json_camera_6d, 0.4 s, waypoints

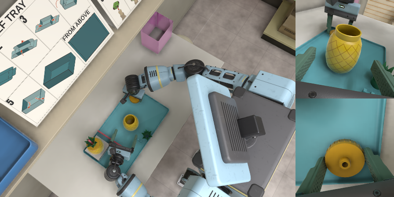R -73 -6 1564, 1 33 95, -91 -38 14, 64. L -112 185 1422, 27 -80 53, 96 26 -10, 96. Base. Camera 1495, -2 -33 -94
{"right": {"position": [-0.073, -0.006, 1.564], "rotation": [-0.410, 0.863, -0.293, -0.912, -0.384, 0.144], "gripper": 0.064}, "left": {"position": [-0.112, 0.185, 1.422], "rotation": [0.055, -0.537, -0.841, 0.962, 0.255, -0.100], "gripper": 0.096}, "base": [0.000, 0.000, 0.000]}

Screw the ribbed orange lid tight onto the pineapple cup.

{"right": {"position": [-0.073, -0.005, 1.543], "rotation": [-0.354, 0.885, -0.302, -0.935, -0.331, 0.126], "gripper": 0.057}, "left": {"position": [-0.107, 0.174, 1.436], "rotation": [0.055, -0.541, -0.839, 0.962, 0.253, -0.100], "gripper": 0.096}, "base": [0.000, 0.000, 0.000]}
